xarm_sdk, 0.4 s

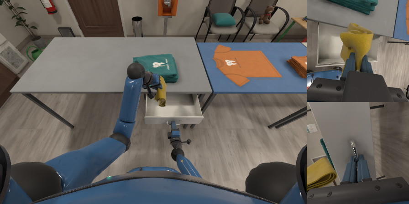R 465 -139 694, 97 0 -24, -24 0 -97, 8. L 571 -29 964, 34 -45 -82, -8 -89 45, 17. Base. Head 0 56. Camera 103 0 1505, 56 0 -83, 0 -100 0
right.set_servo_cartesian([464.5, -139.2, 694.3, -104.0, -0.1, -90.0])
right.set_gripper_position(70)
left.set_servo_cartesian([571.0, -29.0, 963.5, 151.2, -20.1, 5.3])
left.set_gripper_position(157)
base.move(0.0, 0.0, 0.0)
head.move(0.0, 56.0)

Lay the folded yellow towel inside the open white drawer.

right.set_servo_cartesian([453.6, -139.3, 696.0, -103.7, 0.2, -89.9])
right.set_gripper_position(28)
left.set_servo_cartesian([570.4, -89.7, 962.1, 151.7, -18.0, 4.6])
left.set_gripper_position(89)
base.move(-0.1, 0.0, 0.0)
head.move(-0.1, 56.0)
